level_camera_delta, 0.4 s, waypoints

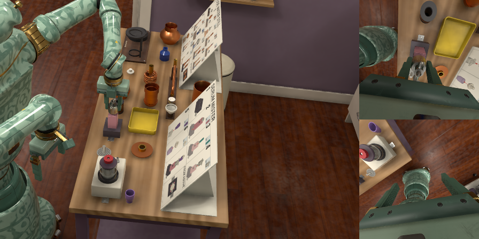R -266 1066 962, 0 100 0, -37 0 -93, 110. L -122 1180 1373, 1 100 2, 100 -1 -9, 36. Base. Camera 2066, 7 66 75, 99 -11 0

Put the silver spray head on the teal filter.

R500500500 L500502500500500500490
